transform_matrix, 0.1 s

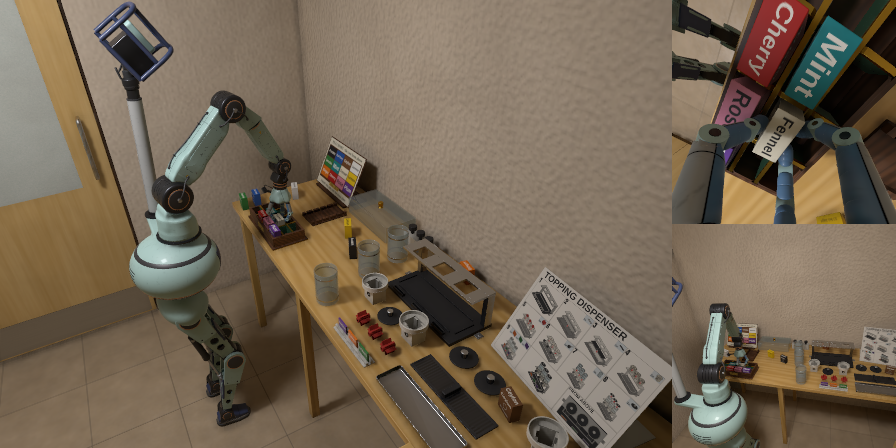R 415 79 65, -11 -1 -99, 99 0 -11, 30, tips 0 -28 147, 15 12 144, -18 13 144. Base. Camera -160 -1641 1130, 38 76 -53, 88 -47 -5
matrix: -0.004 0.994 -0.106 0.415 1.000 0.003 -0.015 0.079 -0.014 -0.106 -0.994 0.065; gripper: 0.030; thumb: 0.000 -0.028 0.147; index: 0.015 0.012 0.144; middle: -0.018 0.013 0.144
base: 0.000 0.000 0.000

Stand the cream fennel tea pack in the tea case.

matrix: -0.004 0.994 -0.110 0.415 1.000 0.003 -0.016 0.078 -0.016 -0.110 -0.994 0.063; gripper: 0.015; thumb: 0.000 -0.025 0.146; index: 0.014 0.011 0.143; middle: -0.016 0.011 0.143
